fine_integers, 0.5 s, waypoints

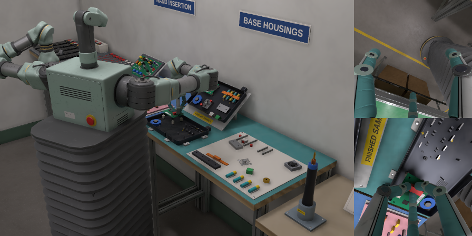R 547 -76 849, 0 0 -100, -91 42 0, 11, tips 0 -13 145, 11 6 146, -13 7 146. L 220 422 1040, 0 0 -100, 56 -83 0, 142, tips 0 82 147, 71 -41 147, -71 -41 147. Base. Camera -1076 -988 1711, 78 44 -44, 48 -88 -2
54719,-7581,84861,16900,-26427,25,1106,0,-1289,14536,1126,630,14603,-1286,730,14554,21963,42212,104034,30007,9236,12,14210,0,8200,14657,7109,-4105,14653,-7109,-4104,14653,0,0,0

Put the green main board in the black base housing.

55110,-6452,83675,16928,-26478,25,34,0,16,13810,-879,-285,13304,695,-167,13289,21959,42135,104068,30011,9232,14,14210,0,8202,14656,7110,-4105,14652,-7109,-4105,14653,2,10,3
